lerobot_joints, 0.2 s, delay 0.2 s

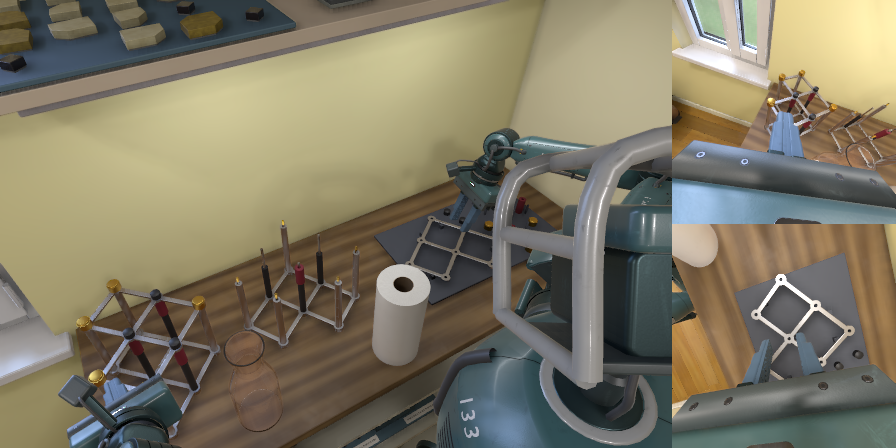R joints 85 108 -96 101 -74 71 -66, 302 -537 141, 18 24 -95, 81 -58 0, 34. L joints 87 67 -81 124 50 -50 -129, 538 205 317, 82 -30 -49, -34 -94 1, 0. Torso joints 325. Base. Camera 123 308 906, 38 -62 -69, -85 -52 -1
{"right_j1.pos": 85.0, "right_j2.pos": 107.7, "right_j3.pos": -95.8, "right_j4.pos": 100.6, "right_j5.pos": -74.4, "right_j6.pos": 71.3, "right_j7.pos": -65.6, "right_grip.pos": 31, "left_j1.pos": 87.1, "left_j2.pos": 67.1, "left_j3.pos": -80.6, "left_j4.pos": 124.2, "left_j5.pos": 49.9, "left_j6.pos": -50.3, "left_j7.pos": -128.6, "left_grip.pos": 0, "t1.pos": 325.4, "forward.pos": 0.0, "left.pos": 0.0, "turn_left.pos": 0.0}

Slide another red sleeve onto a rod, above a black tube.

{"right_j1.pos": 83.2, "right_j2.pos": 109.5, "right_j3.pos": -101.2, "right_j4.pos": 83.4, "right_j5.pos": -67.6, "right_j6.pos": 73.2, "right_j7.pos": -93.7, "right_grip.pos": 31, "left_j1.pos": 87.1, "left_j2.pos": 67.1, "left_j3.pos": -80.6, "left_j4.pos": 124.2, "left_j5.pos": 49.9, "left_j6.pos": -50.4, "left_j7.pos": -128.5, "left_grip.pos": 0, "t1.pos": 325.4, "forward.pos": 0.0, "left.pos": 0.0, "turn_left.pos": 0.0}
